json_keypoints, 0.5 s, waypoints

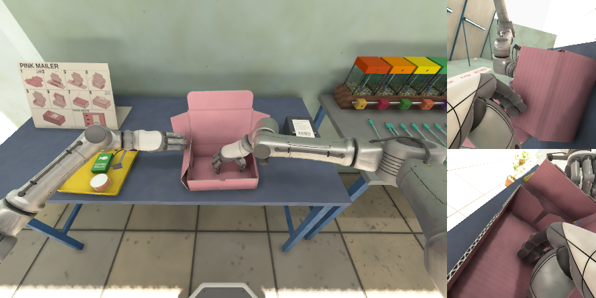R 569 -22 18, 4 2 -100, 4 100 2, 76, tips 11 3 133, 25 95 136, 7 95 136, -11 97 132. L 612 182 112, 56 -48 -68, 27 88 -40, 62, tips 12 -12 134, 25 -89 135, 7 -90 135, -11 -91 131. Base. Head 0 48. Camera 131 1 630, 67 0 -74, 0 -100 0
{"right": {"points": [564.0, -24.3, 137.8, 566.7, -70.0, 17.0, 570.8, 25.5, 18.8], "thumb": [10.9, 3.4, 133.3], "index": [25.2, 95.0, 135.7], "middle": [6.8, 95.2, 135.5], "ring": [-11.3, 97.3, 131.7]}, "left": {"points": [545.1, 239.6, 193.2, 623.5, 218.1, 96.0, 601.4, 146.5, 128.2], "thumb": [12.2, -11.6, 134.2], "index": [24.8, -89.2, 135.3], "middle": [6.8, -89.6, 135.4], "ring": [-10.9, -90.9, 131.3]}, "base": [0.0, 0.0, 0.000], "head": [0.000, 0.837]}

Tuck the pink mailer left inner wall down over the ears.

{"right": {"points": [564.0, -25.5, 127.0, 566.5, -70.4, 6.5, 570.2, 22.2, 7.7], "thumb": [10.9, 6.5, 133.6], "index": [25.2, 95.5, 135.9], "middle": [6.8, 96.2, 135.8], "ring": [-11.2, 97.5, 131.7]}, "left": {"points": [544.6, 181.0, 173.8, 622.4, 163.4, 77.1, 605.2, 97.4, 102.7], "thumb": [13.2, -15.6, 134.2], "index": [24.9, -83.4, 135.2], "middle": [6.9, -84.6, 135.4], "ring": [-10.9, -86.0, 131.3]}, "head": [0.003, 0.836]}
